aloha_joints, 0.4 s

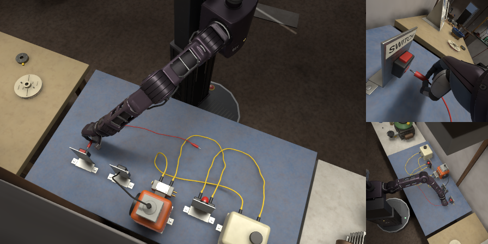R joints 156 68 86 80 -25 14 -78, -76 -695 53, 5 -16 -99, -95 -31 1, 0, tips 15 29 91, 16 45 92, 6 37 56, -8 35 50, -18 34 46. Torso joints 638. Base. Camera 479 -775 1197, -27 32 -91, 74 68 2
[2.717, 1.195, 1.507, 1.392, -0.434, 0.244, -1.365, 0.00, 0.015, 0.029, 0.091, 0.016, 0.045, 0.092, 0.006, 0.037, 0.056, -0.008, 0.035, 0.050, -0.018, 0.034, 0.046, 0.638, 0.000, 0.000, 0.000]

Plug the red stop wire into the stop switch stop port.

[2.740, 1.204, 1.502, 1.352, -0.429, 0.285, -1.380, 0.00, 0.015, 0.032, 0.090, 0.016, 0.042, 0.090, 0.006, 0.037, 0.056, -0.008, 0.035, 0.050, -0.017, 0.034, 0.045, 0.638, 0.000, 0.000, 0.000]
